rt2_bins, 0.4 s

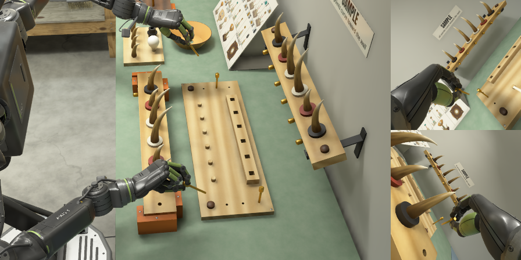R 504 -249 113, 82 -1 -57, 49 51 71, 4, tips 15 38 123, 24 58 125, 6 56 124, -10 43 56, -22 41 51. L 567 298 181, 59 0 -81, -75 36 -55, 3, tips 14 -38 123, 24 -55 125, 6 -59 125, -11 -43 56, -22 -42 50. Base. Camera 420 -1076 1089, 10 72 -69, 99 -12 2

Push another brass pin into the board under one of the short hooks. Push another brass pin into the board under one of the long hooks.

0 86 130 127 128 74 128 255 127 126 129 128 128 128 128 129 128 128 128 128 128 128 128 82 134 131 135 79 122 255 128 131 130 128 127 128 128 126 129 128 128 128 128 128 128 128 128 128
